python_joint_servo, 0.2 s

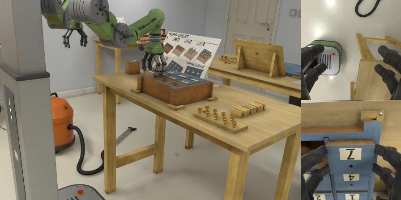R joints -20 -7 49 64 129 135 60, 479 -51 111, 0 0 -100, 0 100 0, 69, tips 18 -43 146, 18 42 147, -18 42 146, -18 -43 146. L joints 52 -19 71 61 120 148 -109, 325 511 176, 0 0 -100, 100 6 0, 87, tips 18 51 146, 18 -51 147, -18 -51 147, -18 51 146. Torso joints 811. Base. Camera -399 -1126 435, 59 74 -32, 79 -62 4
right.servo_j([-0.352, -0.124, 0.861, 1.124, 2.257, 2.360, 1.041])
right.gripper.move(0.069)
right.move_thumb(0.018, -0.043, 0.146)
right.move_index(0.018, 0.042, 0.147)
right.move_middle(-0.018, 0.042, 0.146)
right.move_ring(-0.018, -0.043, 0.146)
left.servo_j([0.911, -0.327, 1.237, 1.060, 2.090, 2.589, -1.901])
left.gripper.move(0.087)
left.move_thumb(0.018, 0.051, 0.146)
left.move_index(0.018, -0.051, 0.147)
left.move_middle(-0.018, -0.051, 0.147)
left.move_ring(-0.018, 0.051, 0.146)
torso.move(0.811)
base.move(0.000, 0.000, 0.000)

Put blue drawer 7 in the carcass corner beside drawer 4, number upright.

right.servo_j([-0.352, -0.119, 0.834, 1.132, 2.280, 2.326, 1.064])
right.gripper.move(0.054)
right.move_thumb(0.018, -0.015, 0.141)
right.move_index(0.018, 0.001, 0.135)
right.move_middle(-0.018, 0.001, 0.135)
right.move_ring(-0.018, 0.000, 0.135)
left.move_thumb(0.018, 0.052, 0.146)
left.move_index(0.018, -0.052, 0.147)
left.move_middle(-0.018, -0.052, 0.147)
left.move_ring(-0.018, 0.052, 0.146)
